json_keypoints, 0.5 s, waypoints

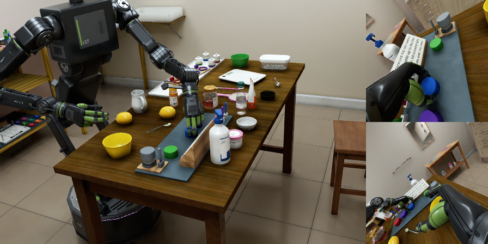R 379 -222 912, 41 88 -26, 90 -43 -1, 84, tips 15 -3 125, 24 95 127, 7 96 126, -10 40 66, -21 39 60. L 617 26 787, -1 1 -100, -73 69 1, 45, tips 15 -15 125, 24 -75 125, 6 -75 125, -10 -40 61, -21 -40 55. Base. Camera 1536 -994 1514, -61 65 -45, 75 65 -9
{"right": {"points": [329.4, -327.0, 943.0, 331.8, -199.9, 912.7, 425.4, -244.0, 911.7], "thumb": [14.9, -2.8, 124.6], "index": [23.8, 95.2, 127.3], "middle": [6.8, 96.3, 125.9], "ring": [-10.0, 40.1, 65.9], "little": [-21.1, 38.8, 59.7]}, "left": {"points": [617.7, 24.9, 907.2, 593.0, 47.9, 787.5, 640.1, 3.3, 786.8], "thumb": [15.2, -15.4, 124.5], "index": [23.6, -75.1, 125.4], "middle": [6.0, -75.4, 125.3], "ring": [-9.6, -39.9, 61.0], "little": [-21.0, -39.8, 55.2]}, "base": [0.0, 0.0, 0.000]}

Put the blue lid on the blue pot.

{"right": {"points": [329.3, -327.0, 942.9, 331.7, -199.9, 912.6, 425.3, -244.1, 911.8], "thumb": [14.9, -2.9, 124.6], "index": [24.2, 99.7, 125.5], "middle": [6.8, 96.2, 125.9], "ring": [-10.1, 40.1, 65.8], "little": [-20.8, 38.7, 59.7]}, "left": {"points": [617.9, 25.3, 914.0, 598.6, 43.3, 794.3, 635.1, 8.7, 793.7], "thumb": [18.1, -50.7, 115.3], "index": [21.6, -56.8, 121.4], "middle": [5.9, -57.2, 120.0], "ring": [-9.6, -41.0, 57.2], "little": [-20.8, -40.4, 51.4]}, "base": [-0.1, 0.0, 0.000]}
